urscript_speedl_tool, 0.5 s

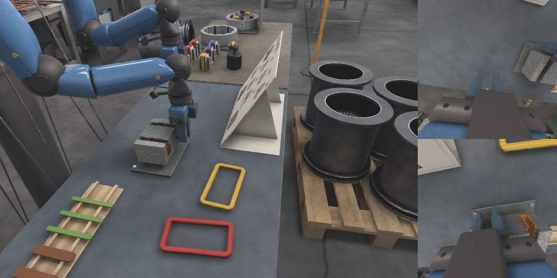R -92 520 717, 0 100 0, -23 0 -97, 22. L -128 417 912, 0 100 0, -24 0 -97, 25. Base. Camera 583, -2 60 80, 100 3 0

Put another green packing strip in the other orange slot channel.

speedl(in_tool([0.007, 0.005, -0.095, 0.00, 0.00, 0.00]), a=5) # right
rq_move(188) # right
speedl(in_tool([0.000, 0.000, 0.000, 0.00, 0.00, 0.00]), a=5) # left
rq_move(187) # left
set_base([0.000, 0.000, 0.000])
